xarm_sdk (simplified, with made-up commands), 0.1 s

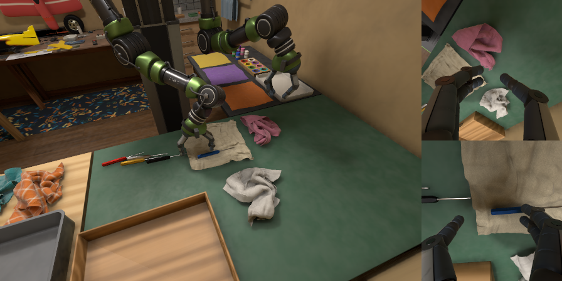R 470 31 48, 0 0 -100, 2 100 0, 100, tips 0 -59 145, 12 58 147, -12 58 147. L 466 365 222, 0 0 -100, 77 64 0, 28, tips 0 23 145, 12 -22 146, -12 -22 147. Base. Camera 985 -63 600, -69 21 -70, 32 95 -4
right.set_servo_cartesian([470.4, 31.4, 48.5, -179.8, 0.0, 179.1])
right.set_gripper_position(672)
right.move_thumb(0.0, -58.8, 145.4)
right.move_index(11.5, 58.3, 146.7)
right.move_middle(-11.5, 57.8, 146.9)
left.set_servo_cartesian([465.7, 365.2, 221.6, -179.8, 0.2, 129.7])
left.set_gripper_position(190)
left.move_thumb(0.0, 23.2, 145.3)
left.move_index(11.5, -22.3, 146.4)
left.move_middle(-11.5, -21.8, 146.5)
base.move(0.0, 0.0, 0.0)

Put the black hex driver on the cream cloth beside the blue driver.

right.set_servo_cartesian([456.7, -27.0, 49.9, -179.8, 0.0, 177.1])
right.set_gripper_position(675)
right.move_thumb(0.0, -59.1, 145.4)
right.move_index(11.5, 57.8, 147.2)
right.move_middle(-11.5, 58.6, 147.1)
left.set_servo_cartesian([465.8, 364.8, 221.7, -179.8, 0.1, 129.7])
left.set_gripper_position(192)
left.move_index(11.5, -22.9, 146.5)
left.move_middle(-11.5, -21.7, 146.6)
base.move(0.0, 0.2, 0.0)
